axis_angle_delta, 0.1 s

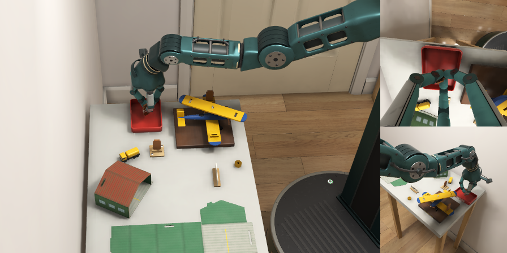R 609 -337 49, 0 0 -100, -68 73 1, 2, tips 0 -9 152, 8 4 151, -9 5 152. Base. Camera 1143 824 1362, -34 -58 -74, -88 47 4

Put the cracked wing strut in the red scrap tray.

position: 0.0 0.1 -0.7; rotation: 0.14 -0.70 0.70 0.7; gripper: 0.0; thumb: -0.1 0.8 -0.4; index: -0.6 -0.4 -0.3; middle: 0.8 -0.7 -0.5
